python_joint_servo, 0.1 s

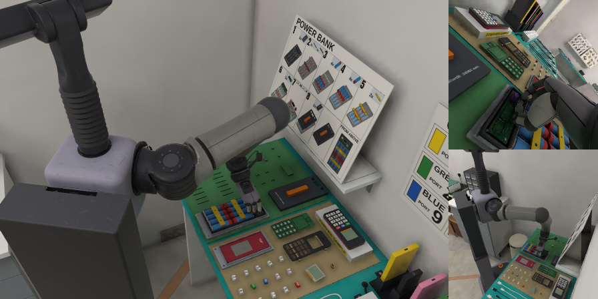R joints 106 47 22 105 97 72 18, 311 -332 24, 1 -12 -99, -87 -50 5, 7, tips 14 26 90, 15 53 92, 6 37 60, -8 34 54. Torso joints 842. Base. Camera -538 -363 1052, 73 11 -67, 15 -99 0
arm.servo_j([1.846, 0.822, 0.377, 1.827, 1.687, 1.264, 0.318])
arm.gripper.move(0.007)
arm.move_thumb(0.014, 0.026, 0.090)
arm.move_index(0.015, 0.053, 0.092)
arm.move_middle(0.006, 0.037, 0.060)
arm.move_ring(-0.008, 0.034, 0.054)
torso.move(0.842)
base.move(0.000, 0.000, 0.000)

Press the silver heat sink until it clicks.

arm.servo_j([1.900, 0.902, 0.370, 1.847, 1.695, 1.250, 0.175])
arm.move_index(0.014, 0.053, 0.092)
arm.move_middle(0.006, 0.037, 0.062)
arm.move_ring(-0.008, 0.034, 0.055)
